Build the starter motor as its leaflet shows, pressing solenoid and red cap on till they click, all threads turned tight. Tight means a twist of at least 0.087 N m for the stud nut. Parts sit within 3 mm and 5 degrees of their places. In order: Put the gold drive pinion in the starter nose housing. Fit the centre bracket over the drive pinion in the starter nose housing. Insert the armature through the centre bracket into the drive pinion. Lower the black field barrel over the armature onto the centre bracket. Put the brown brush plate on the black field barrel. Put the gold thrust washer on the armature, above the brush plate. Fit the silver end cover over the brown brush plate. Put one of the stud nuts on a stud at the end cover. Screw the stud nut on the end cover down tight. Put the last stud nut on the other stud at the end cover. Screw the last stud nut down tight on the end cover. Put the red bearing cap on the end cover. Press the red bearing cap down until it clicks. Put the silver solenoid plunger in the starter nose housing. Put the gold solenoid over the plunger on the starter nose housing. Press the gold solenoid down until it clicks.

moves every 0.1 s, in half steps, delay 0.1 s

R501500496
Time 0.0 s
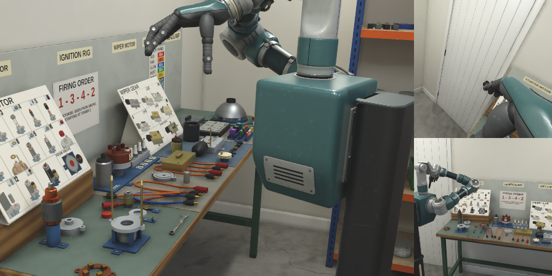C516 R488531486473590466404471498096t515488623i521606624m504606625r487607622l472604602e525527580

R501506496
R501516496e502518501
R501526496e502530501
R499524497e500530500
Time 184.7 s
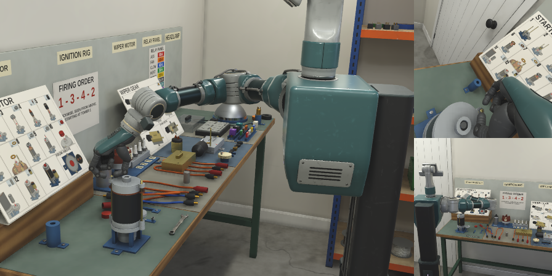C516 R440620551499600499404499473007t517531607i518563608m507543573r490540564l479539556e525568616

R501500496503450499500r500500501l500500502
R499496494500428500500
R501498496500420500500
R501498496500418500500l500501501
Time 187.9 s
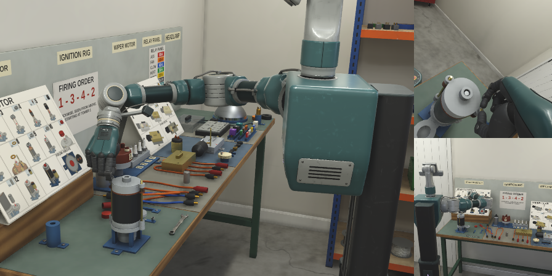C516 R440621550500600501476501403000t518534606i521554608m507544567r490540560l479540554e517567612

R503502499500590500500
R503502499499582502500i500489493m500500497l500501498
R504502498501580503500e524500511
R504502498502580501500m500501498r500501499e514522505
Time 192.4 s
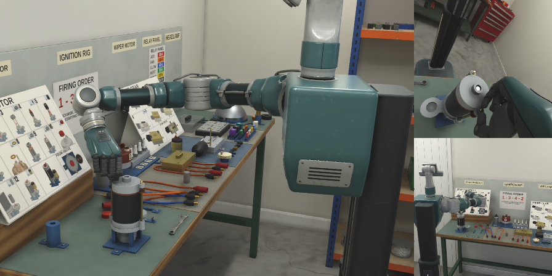C516 R441621549500600502560501420002t517532606i519554608m506544574r490540566l478539559e498569596

Rt501507497i501495496m500500498r500500498l501500498
Rt501511495i501492494m500500497r500500497
R501500498500508500500t501509496m500500497l501501497
R501500498500544500500t500505498i501494497m500500497r500500497
R500500500500582500500t500503498i501495497m500500497r500500497l501500498
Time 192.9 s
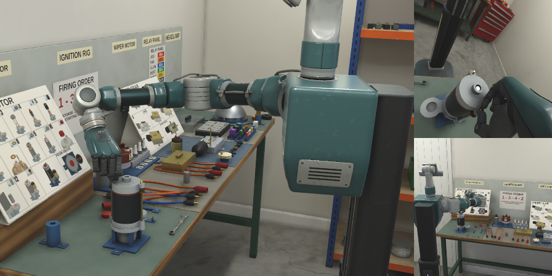C516 R441621549500600502555501417000t518534606i519554608m506544571r490540563l479540557e501569598

R500502500500602500500t500504498m500500497l500500498e571500563
R500502500502606501500t500505497i501494496m500500497r500500497l500500498
R500500500501606503500t501506497i502493496m500500497l500500498
R502500501499602502500t501508496i502491495m500500497r500501497l500501498
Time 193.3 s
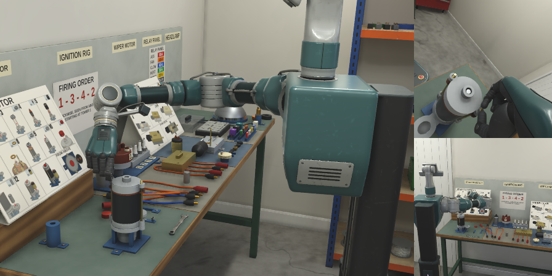C516 R440621550501600502486502401000t517534606i519555608m506544567r490540559l479540554e515568611

R503500499499596502500t501509495i502490494m500500497l500501498e552478533
R504500498500588500500m500501498l500501498
R504500498499582502500m500501498r500501499
R505502496499580502500l500501499e517510507
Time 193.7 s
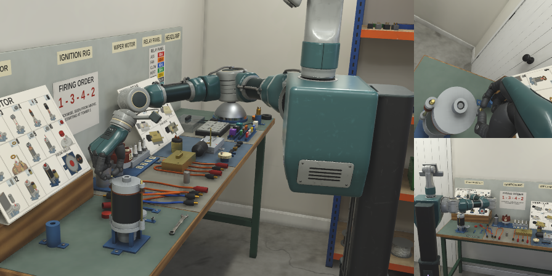C516 R440620551500600500428500431000t517534606i520555608m506544564r490541557l478541552e524564616

R505502496502580501500e508540498
R502500497502560501500r499501499
R501500496500530500500
hold
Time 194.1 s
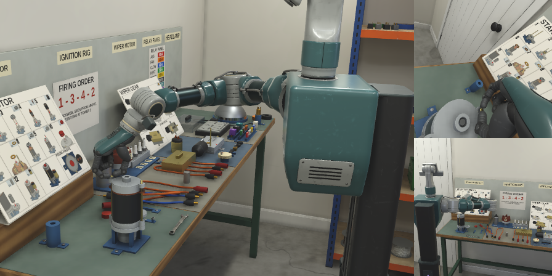C516 R440620551499600499404499472001t517534606i520555608m506545563r490542556l478542551e525570616

hold
R501500498
hold
hold
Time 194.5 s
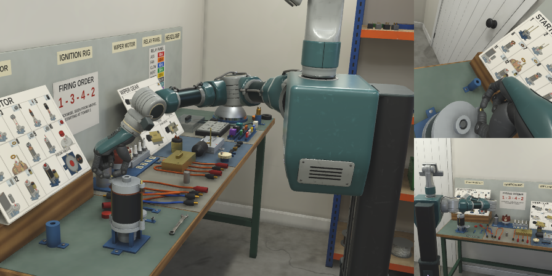C516 R440620551500600499404499473000t518534606i520555608m506545563r489543556l478542551e525570616

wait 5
R501500496
R500498493t501504498i500496498
R500498493502494501500t500499500i500501500
R500498493502484501500
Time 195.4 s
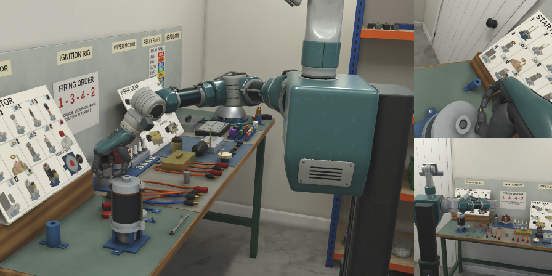C516 R440620551499600500404499471001t517534607i520554608m506545563r489543556l478542551e525570616

R500498493500458500500t500498500i500502500e505488503
R502500494498432499500t500497500i500503500
R501500496500420500500t500496500i500505500
R501500496500416500500t500496500
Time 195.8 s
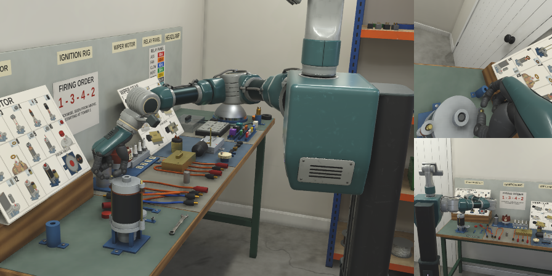C516 R440620550500600500424500435006t517530606i520558608m506545563r489543556l478542551e524568616

R502498494500412500500t500499500i499505500m500499503r500499502l500499502
R503498492500404500500t500502500m500499506r500499504l501498503
R506498492500398500500i498502500r501497505l501498505e440514461
R505498493500396500500m500500506r500499506e429506451
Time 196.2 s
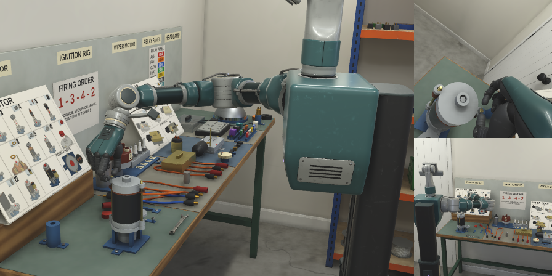C516 R440621550501600501481501402008t517530607i519563608m506544568r490541560l478540554e515571610

R505498493500396500500t500501500m500500506e423500442
R506498495500396500500r500501503l500500502e425496436
R508500496500404500500r500500502e435492439
R504500498500442500500m500500501r500500502l500500502e458492459
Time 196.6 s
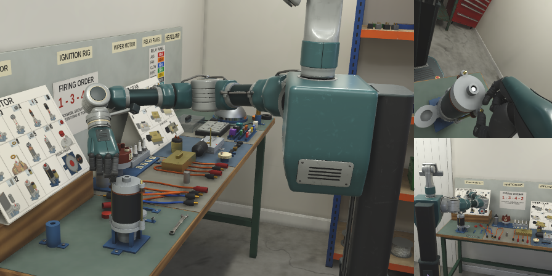C516 R441621549500600501552501414007t517531607i518563608m506544574r490541564l478539557e501570598

R504500498501478498500
R504500501l501500501
Rl501500501
Rt500503500i500496500
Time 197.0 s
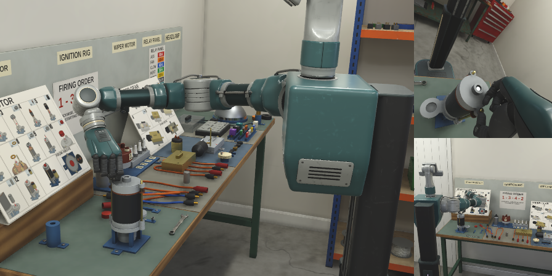C516 R441621549501600501560500420007t517531607i518563608m506543574r490541566l479539559e499570596

Rt500505500i500495500
Ri500495500
Rt500498500i500495500
Ri501495500
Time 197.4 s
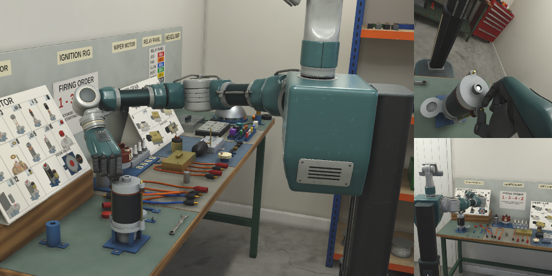C516 R441621550501600501560500420002t517534607i518557608m506543574r490541566l479539559e498570596

Ri501494499
Rt500501499i500499499
Rt501506497i501496497m500500499r500500499l500500499
Rt501510496i501493495m500500497r500500497l500500497
hold
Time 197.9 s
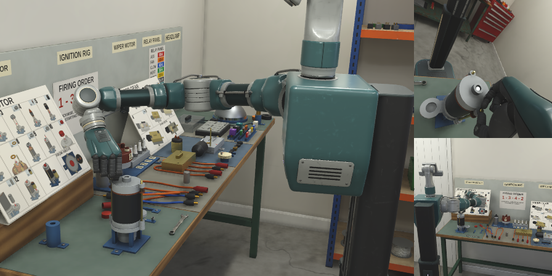C516 R441621549501600501560501420001t517533606i519554608m506544573r490541565l479539559e498570596

R502500497502510501500t501509496i502490495m500500497r500500497l501501497
R501500498502548501500m500500497r500500497l501501498
R500500500502586501500t501509495i502490494m500500497l501501498e555502555
R499500502499604502500t500511494i502489493m500500497r500500497l500500498
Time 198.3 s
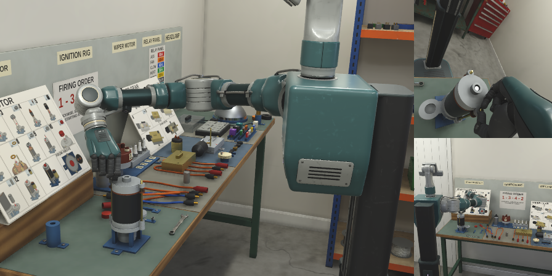C516 R440621549500600502541501409000t518534607i519554608m507544569r490540561l479540555e504570602

R501502503499608502500m500500497l500500498
R502502501500606500500m500500497r500501497l500500498
R502502501500602500500m500500497l500501498e563480543
R503502499499594502500
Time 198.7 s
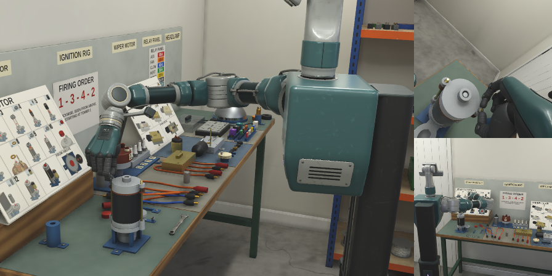C516 R440621550501600501467501406000t516534607i521555608m507544565r490541558l479541553e519568613

R503502499499588502500t503511494m500501498r500501498l500501499
R503502499500584500500
R504502498500582500500e517514507
R504502498502580501500e508542498
